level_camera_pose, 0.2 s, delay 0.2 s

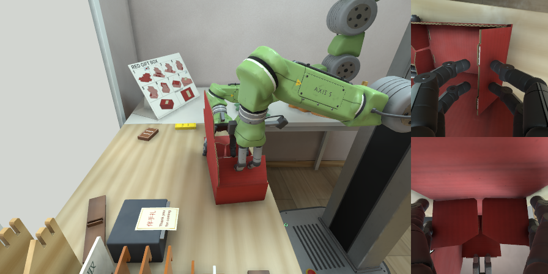R 71 448 654, 10 62 -78, 99 -1 12, 126, tips 18 -78 145, 18 78 145, -18 79 144, -18 -77 145. L 96 341 455, -3 97 25, 12 25 -96, 27, tips 18 22 147, 18 -21 147, -18 -21 146, -18 22 147. Base. Camera 1258, 0 51 86, 100 1 0
R518612413510562422599499512126t500500500i500500500m500500500r500500500 L524585364497597525512525404027t500500500i500500500m500500500r500500500 B500500500

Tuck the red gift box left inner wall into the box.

Rm500464508r500532508 L524584362492577564509564424025t501498500i500499500
